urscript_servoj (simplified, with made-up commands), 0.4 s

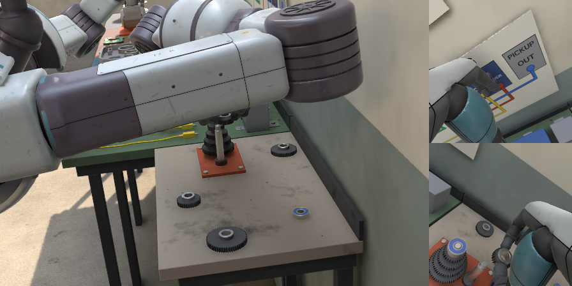R joints 133 6 -92 125 -122 100 -65, 518 214 112, 4 4 -100, 100 5 4, 13, tips 24 34 133, 26 80 136, 9 55 79. L joints 84 77 -6 110 79 -98 21, 625 533 335, 0 0 -100, -100 0 0, 119, tips 21 13 152, 30 -130 154, 6 -130 154. Torso joints 282. Camera 343 -939 563, 12 91 -39, 98 -16 -9
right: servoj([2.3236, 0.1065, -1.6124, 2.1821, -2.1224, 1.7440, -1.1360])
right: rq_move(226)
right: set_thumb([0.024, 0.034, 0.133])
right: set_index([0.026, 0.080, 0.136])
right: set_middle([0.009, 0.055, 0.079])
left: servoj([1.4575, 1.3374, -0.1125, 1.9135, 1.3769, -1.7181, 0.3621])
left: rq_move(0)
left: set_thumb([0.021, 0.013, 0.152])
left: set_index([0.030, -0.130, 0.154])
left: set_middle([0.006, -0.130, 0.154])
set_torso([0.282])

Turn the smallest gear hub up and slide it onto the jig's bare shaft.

right: servoj([2.3550, 0.0503, -1.6397, 2.1636, -2.1023, 1.7278, -1.0804])
right: rq_move(255)
right: set_thumb([0.025, 0.043, 0.129])
right: set_index([0.028, 0.068, 0.130])
left: servoj([1.4540, 1.3386, -0.1095, 1.9136, 1.3786, -1.7153, 0.3623])
